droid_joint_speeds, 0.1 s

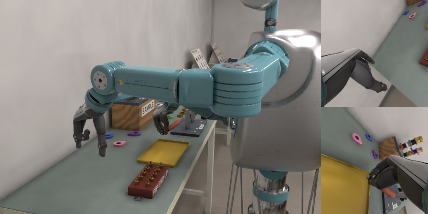R joints 30 1 -42 102 -26 -115 52, 450 -121 69, -11 -23 -97, 88 -48 2, 4, tips 15 37 124, 23 55 125, 3 56 125. L joints 44 87 -40 102 91 -54 -6, 461 455 207, 0 0 -100, -95 32 0, 51, tips 15 -1 125, 15 -92 125, 6 -44 74. Torso joints 366. Base. Camera 30 1142 517, 32 -92 -25, -94 -33 0

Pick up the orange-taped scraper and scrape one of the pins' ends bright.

[0.25, -0.18, -0.63, -0.16, 0.09, 0.04, -0.53, 1.00, 0.000, 0.000, 0.000, 0.000, 0.000, 0.000, 0.000, 0.000, 0.000, 0.00, 0.00, 0.00, 0.00, 0.00, 0.00, 0.00, 0.47, 0.000, 0.000, 0.000, 0.000, 0.000, 0.000, 0.000, 0.000, 0.000, 0.001, 0.000, 0.000, 0.00]
